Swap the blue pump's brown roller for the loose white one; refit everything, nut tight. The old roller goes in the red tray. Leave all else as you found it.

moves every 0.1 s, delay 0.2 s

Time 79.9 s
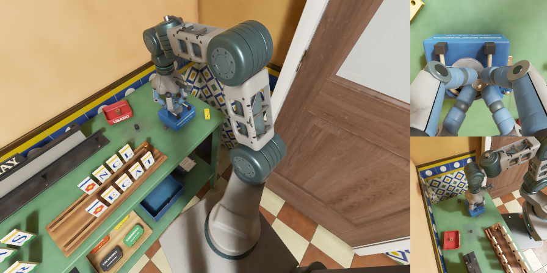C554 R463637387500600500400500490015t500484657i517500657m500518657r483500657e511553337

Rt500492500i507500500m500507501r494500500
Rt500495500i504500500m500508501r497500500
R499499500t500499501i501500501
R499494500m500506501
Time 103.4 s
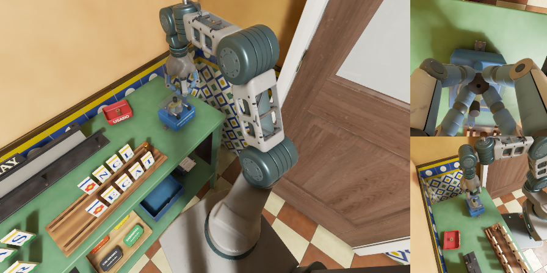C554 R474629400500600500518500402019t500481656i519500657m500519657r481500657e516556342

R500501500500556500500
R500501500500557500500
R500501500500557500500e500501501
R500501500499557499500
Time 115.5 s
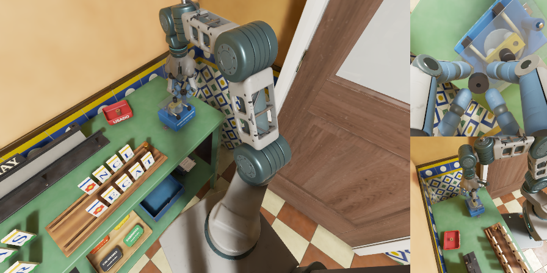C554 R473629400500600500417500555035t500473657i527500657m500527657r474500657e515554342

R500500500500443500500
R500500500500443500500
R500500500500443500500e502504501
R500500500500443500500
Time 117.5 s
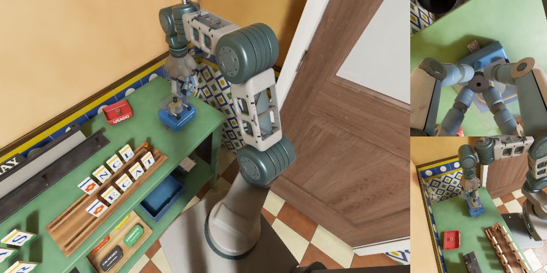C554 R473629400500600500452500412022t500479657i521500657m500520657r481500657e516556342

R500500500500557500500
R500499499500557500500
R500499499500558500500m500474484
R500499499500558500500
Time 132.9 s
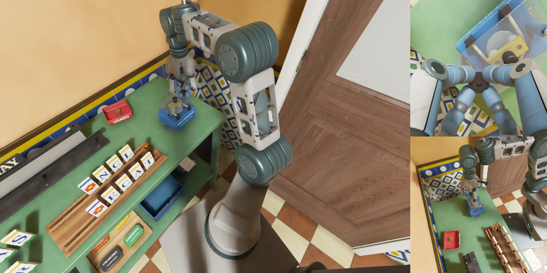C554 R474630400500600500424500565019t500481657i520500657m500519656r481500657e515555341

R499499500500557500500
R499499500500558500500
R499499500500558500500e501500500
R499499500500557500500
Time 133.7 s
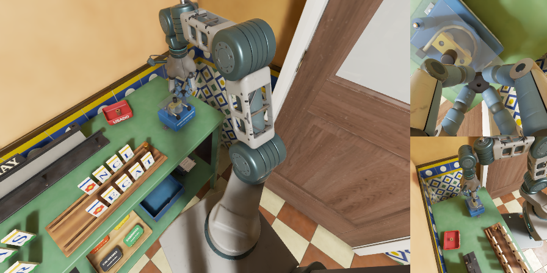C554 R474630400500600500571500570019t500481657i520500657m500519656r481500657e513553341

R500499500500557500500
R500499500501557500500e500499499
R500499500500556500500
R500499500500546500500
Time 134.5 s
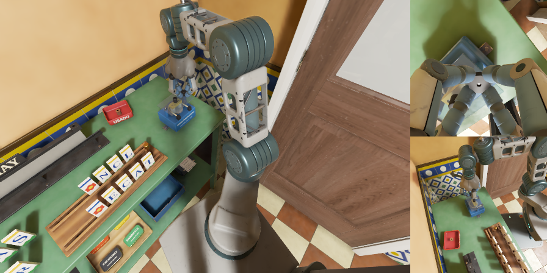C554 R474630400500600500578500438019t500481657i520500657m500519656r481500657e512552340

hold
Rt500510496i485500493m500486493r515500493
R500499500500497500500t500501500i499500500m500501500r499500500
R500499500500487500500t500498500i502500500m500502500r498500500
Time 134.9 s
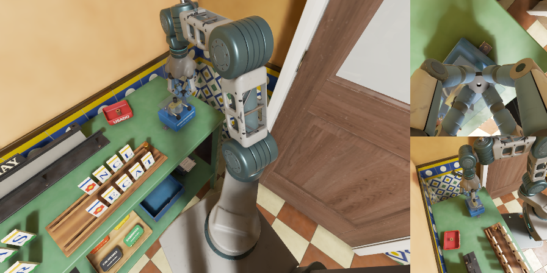C554 R474630400500600500571500430020t500481657i520500657m500519656r481500657e512552340

R500500500500475500500t500496500i504500500m500504500r496500500
R500500500500461500500t500494499i506500499m500505499r494500499
R500500500500450500500t500494500i506500500m500506500r493500500
R500500500500444500500t500496500i503500500m500503501r496500500
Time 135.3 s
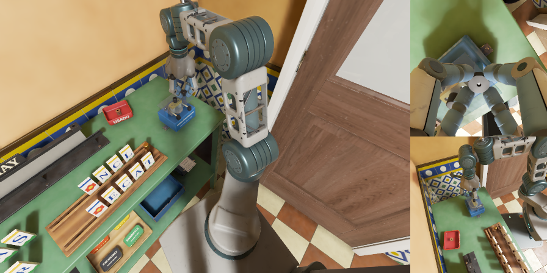C554 R473630400500600500587500450026t500477657i523500657m500523657r478500657e512552340

R500500500500443500500
R500500500500443500500e505504502
R500501500500443500500
R501500500500443500500
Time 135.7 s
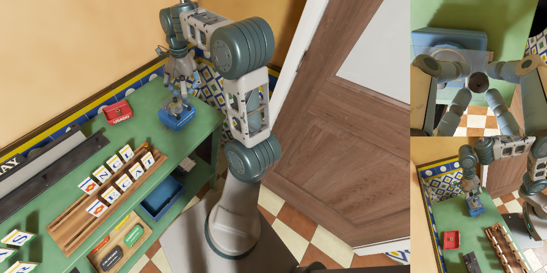C554 R473630400500600500596500527035t500473657i527500657m500527657r473500657e513552341

R500500500500443500500
R500500500500443500500
R500500500500443500500
R500500500499443500500
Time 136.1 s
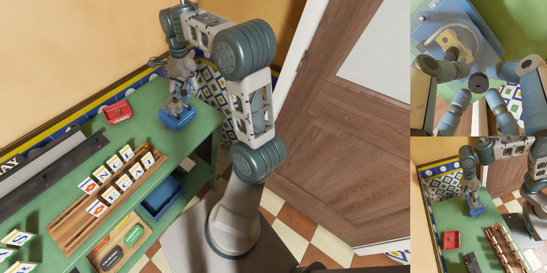C554 R474630400500600500545500589035t500473657i527500657m500527658r473500657e514553341

R500500499499443500500
R500500500500443500500e503504501
R500500500500443500500
R500500500500443500500
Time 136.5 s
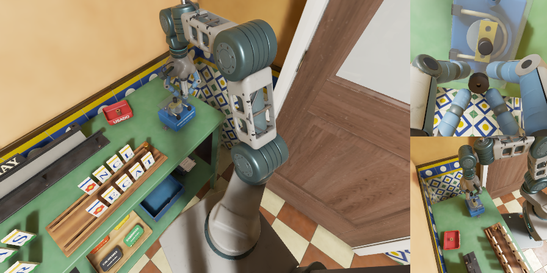C554 R474630400500600500464500593035t500473657i527500657m500527658r473500657e514554341

R500500500500443500500
R500500500500443500500
R500500500500444500500
R500500500500443500500
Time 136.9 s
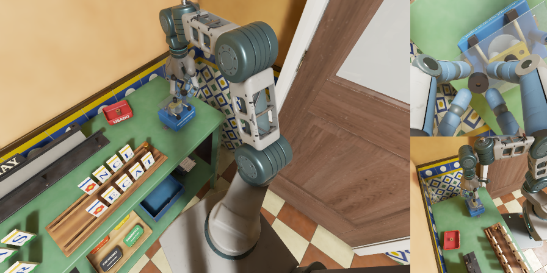C554 R474630400500600500407500537035t500473657i527500657m500527658r473500657e515555342

R500500500500443500500e502504501
R500500500500443500500
R500500500500443500500
R499500500500443500500
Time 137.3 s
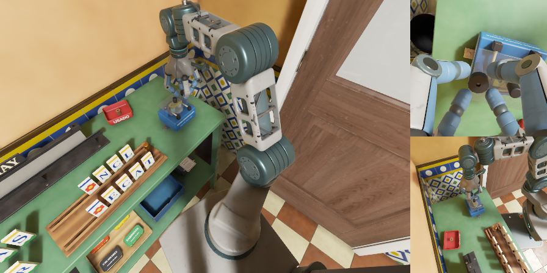C554 R474630400500600500410500457035t500473657i527500657m500527658r473500657e516555342

R500500500500443500500
R500499500500443500500
R500499500500445500500
R500500500500455500500
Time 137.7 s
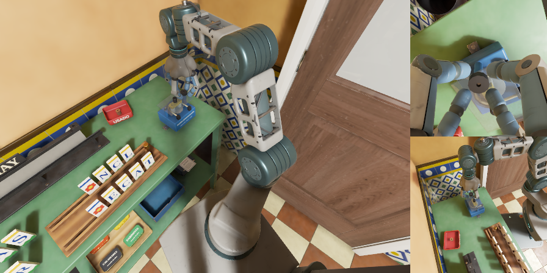C554 R474630400500600500471500404035t500473657i527500657m500527658r473500657e516556342

R500500500500467500500t500505500i496500500m500495500r505500500e502504500
R500500500500481500500
R500500499500494500500i496500500m500495500
R500500500500509501500t500505500i496500500m500495500r505500500
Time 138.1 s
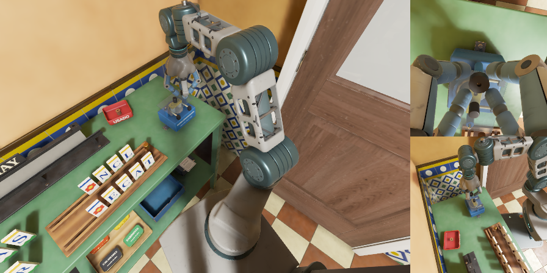C554 R473630400500600500530500404031t500475657i526500657m500525658r475500657e516557342

R500500500500524500500t500505500i496500500m500495500r505500500
R500500500500540500500t500499500i496500500m500499500
R500500500500551500500i498500500r500500499
R500500500500556500500t500507497i492500496m500490495r508500496
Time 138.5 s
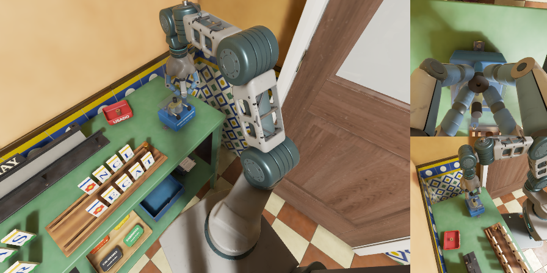C554 R473630400500600500510500400023t500479658i522500657m500521658r479500658e516557342

R500500500500557500500t500514494i484500491m500481490r517500491
R500500500500558500500t500517492i478500488m500476487r524500487
R500499500500558500500e500500500
R500499500500557499500
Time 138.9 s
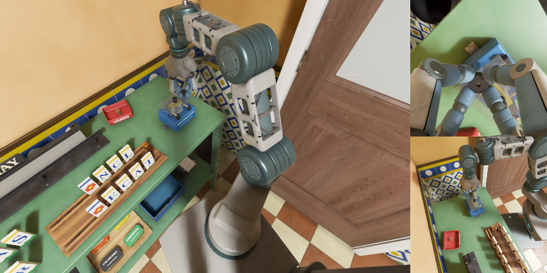C554 R474630400500600500435500424021t500480657i520500657m500519657r480500657e516556342

R500499500500555500500r522500488
R500499500500546500500
R500499500500534500500
R500499500500518500500
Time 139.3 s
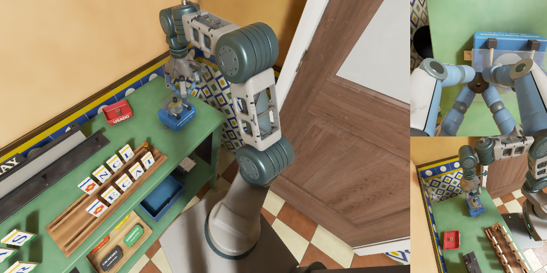C554 R474630400500600500400500494020t500480657i519500656m500519657r480500657e516555342

R500499500500506500500
hold
hold
R500499500500511500500
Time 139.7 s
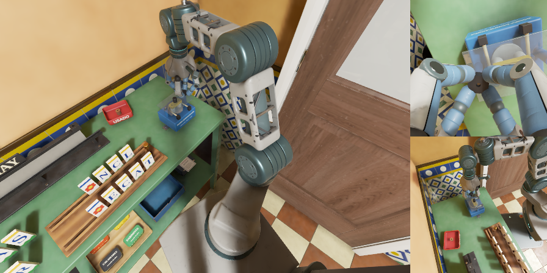C554 R473630400500600500402500517020t500480657i520500656m500519657r480500657e515555341

R500499500500524500500
R500499500500537500500
R500499500500547500500e501502501
R500499500500552500500
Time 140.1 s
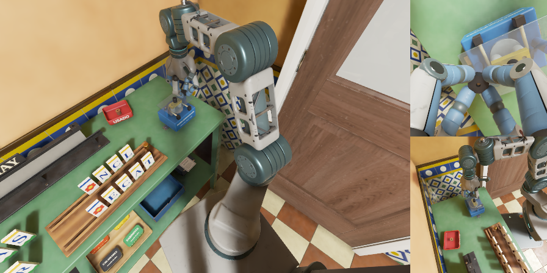C554 R474630400500600500408500539020t500480657i520500656m500519657r480500657e515555341

R500499500500554500500
R500499500500554500500
R500499499500554500500
R500499499500554500500
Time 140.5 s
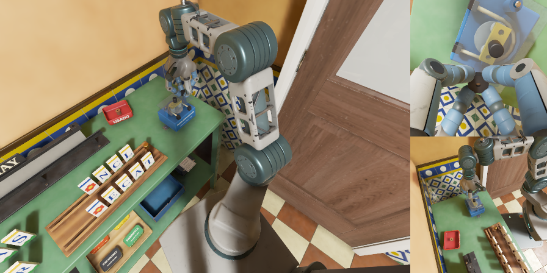C554 R474630400500600500460500591020t500480657i519500656m500519657r480500657e515555342

R500499499500552500500
R500499499500543500500
R500499499500532500500
R500499499500518500500
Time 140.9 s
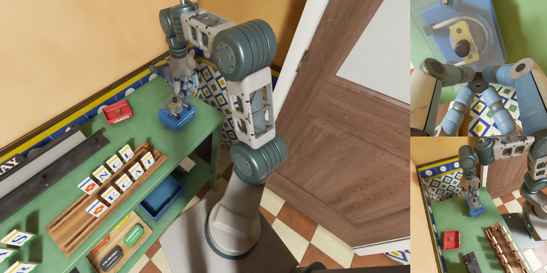C554 R474630400500600500532500595020t500480657i520500657m500519657r480500657e514553341

hold
hold
hold
R500499499500508500500t500522488i470501481m500467479r532501479
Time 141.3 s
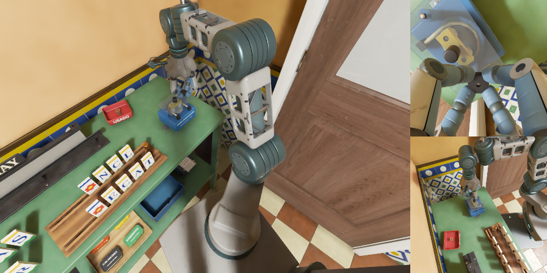C554 R474630400500600500552500586020t500480657i520500657m500519657r480500657e514553341

R500499499500517500500t500527483i463501473m500460470r539501471
R500499499500526500500t500528482i462501472r540501470
R500499500500532500500i462501472m500459469r540501470
R500499500500530500500t500527483i462501472r540501470
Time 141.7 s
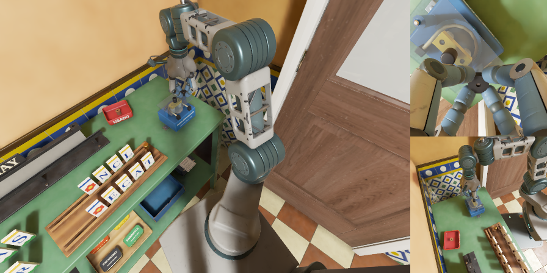C554 R474630400500600500564500577019t500481656i519500656m500519657r481500657e513553341

R500499500500523500500e502501500
R500499499500513500500
R500499499500506500500
hold
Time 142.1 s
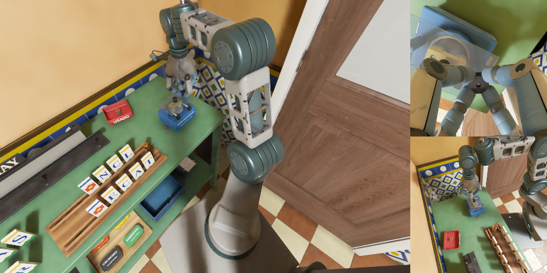C554 R474630400500600500586500551019t500481656i519500656m500519657r481500657e513553341

Ri462501472r540501470
Ri462501472r540501470
Rt500515493i479501489m500477488r522501488
Rt500499500i501500500m500499500r499500500
Rt500498500i502500500m500502500r498500500
Rt500496500i504500500m500504500r496500500
Rt500495500i505500500m500507499r494500500
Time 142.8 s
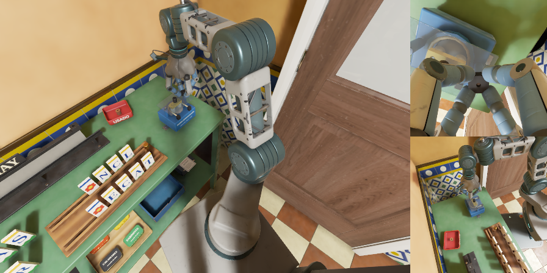C554 R474630400500600500587500549022t500479657i521500657m500520658r479500657e513553341

R500500500t500494500i506500500m500507499r494500500
Rt500496500i504500500m500505499r496500500
Rm500502500
R500496500
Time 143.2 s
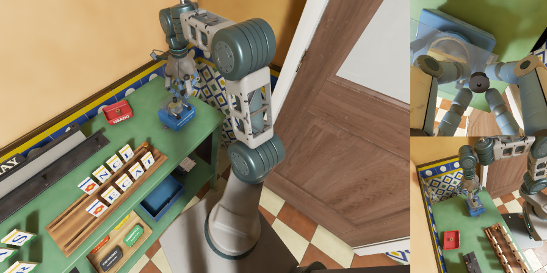C554 R474630400500600500588500548035t500473657i526500657m500527657r474500657e513553341

R500489500
R500480500500498500500t500487500i513500500m500512500r487500500
R501470499500495500500t500475500i525500500m500524500r475500500
R505465496500491500500t500475500i525500500m500525500r474500500
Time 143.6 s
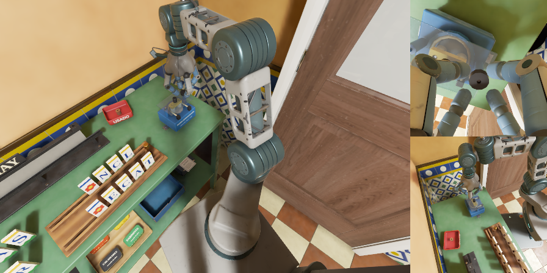C554 R474627400500600500588500548037t500472657i528500657m500528657r473500657e513553341

R512465490500486500500t500484500
R519471484500483500500i508500500r492500500
R525478479500484500500
R525486479499487500500
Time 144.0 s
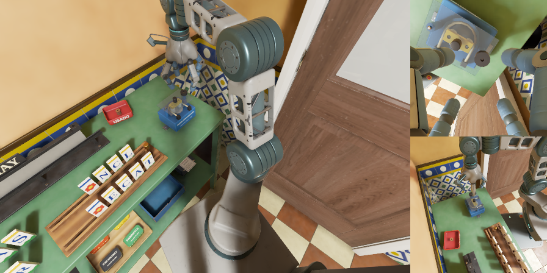C554 R477613397500600500579500561087t500446657i552500657m500553657r447500657e516551337

R520492483499490500500
R513496490499494500500
hold
hold
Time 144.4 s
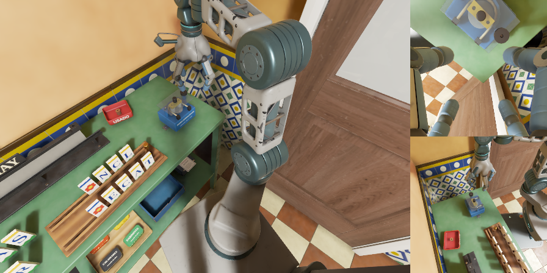C554 R486607389500600500567500575090t500445657i554500657m500554657r446500658e524548329

hold
hold
hold
hold
hold
